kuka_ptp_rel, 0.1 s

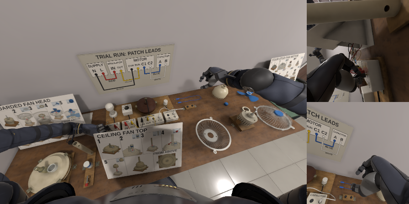R joints 74 75 -70 126 50 -52 66, 537 -252 373, 30 26 -92, 95 -1 31, 14, tips 15 26 125, 15 68 126, 7 43 74, -10 40 66, -21 40 59. L joints 62 67 -116 77 5 59 -23, 436 313 74, 64 -54 -55, 57 81 -12, 0, tips 14 -39 123, 16 -59 126, 7 -45 63, -10 -43 56, -21 -42 51. Torso joints 805. Base. Head 0 50. Camera 124 -2 712, 65 0 -76, 0 -100 0

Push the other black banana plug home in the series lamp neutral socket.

R: PTP_REL {A1 -0.01, A2 0.03, A3 -0.01, A4 -0.04, A5 0.03, A6 0.06, A7 -0.04}
R: GRIP(14.5)
L: PTP_REL {A1 -0.05, A2 -0.08, A3 0.01, A4 0.15, A5 0.14, A6 -0.11, A7 0.30}
